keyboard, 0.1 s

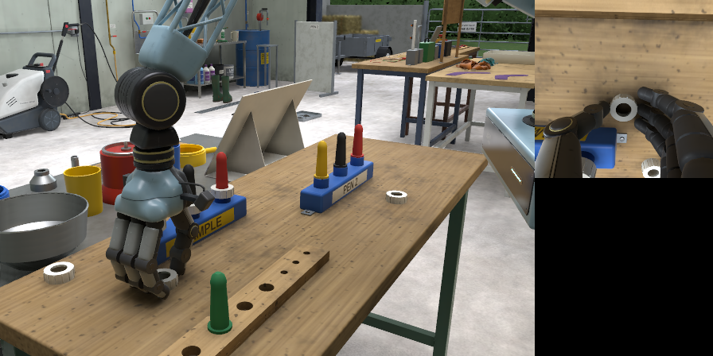R -167 401 736, 0 100 -1, -54 0 -84, 44, tips 0 -35 176, 30 31 178, 0 32 179, -30 31 178. Base. Camera 425, 0 31 95, 100 0 0

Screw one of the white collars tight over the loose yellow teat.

> x16 thumb 0 5 -1 index 0 -3 -1 middle 0 -3 -1 ring 0 -3 -1
